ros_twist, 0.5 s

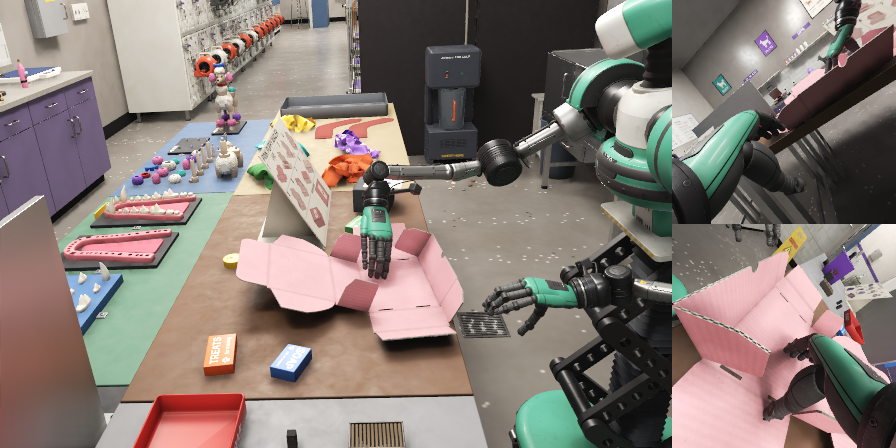R 613 -80 816, 15 3 -99, -11 99 1, 92, tips 14 -6 125, 20 101 125, 4 100 125, -13 102 122, -28 100 104. L 364 164 808, 66 -3 -75, -75 1 -66, 82, tips 15 1 125, 21 -95 126, 4 -95 125, -12 -96 122, -28 -97 106. Base. Camera 663 1177 1476, 4 -92 -40, -100 -2 -5

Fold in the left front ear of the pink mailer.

right_twist: {linear: {x: 0.000, y: 0.000, z: 0.000}, angular: {x: 0.00, y: 0.00, z: 0.00}}
right_gripper: {position: 0.094}
right_thumb: {thumb_x: 0.000, thumb_y: 0.000, thumb_z: 0.000}
right_index: {index_x: 0.000, index_y: 0.000, index_z: 0.000}
right_middle: {middle_x: 0.000, middle_y: 0.000, middle_z: 0.000}
right_ring: {ring_x: 0.000, ring_y: 0.000, ring_z: 0.000}
right_little: {little_x: 0.000, little_y: 0.000, little_z: 0.000}
left_twist: {linear: {x: 0.000, y: -0.004, z: 0.001}, angular: {x: 0.01, y: 0.00, z: 0.01}}
left_gripper: {position: 0.082}
left_thumb: {thumb_x: 0.000, thumb_y: 0.000, thumb_z: 0.000}
left_index: {index_x: 0.000, index_y: 0.000, index_z: 0.000}
left_middle: {middle_x: 0.000, middle_y: 0.000, middle_z: 0.000}
left_ring: {ring_x: 0.000, ring_y: 0.000, ring_z: 0.000}
left_little: {little_x: 0.000, little_y: 0.000, little_z: 0.000}
cmd_vel: {linear: {x: 0.000, y: 0.000}, angular: {z: 0.000}}
